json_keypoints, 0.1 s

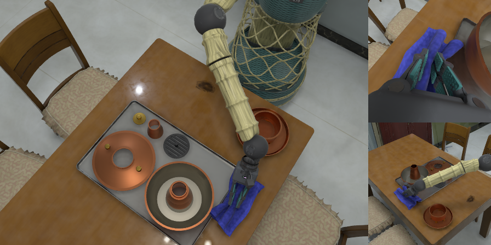R 1113 -116 840, 67 -10 -73, -15 -99 -1, 19. Camera 1433 -250 2181, -40 -8 -91, -21 98 0
{"arm": {"points": [1031.9, -103.8, 928.1, 1115.7, -96.6, 840.3, 1109.8, -134.9, 840.1]}}

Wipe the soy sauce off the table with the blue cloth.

{"arm": {"points": [1031.8, -104.0, 928.3, 1115.0, -101.4, 840.6, 1110.6, -130.2, 840.4]}}
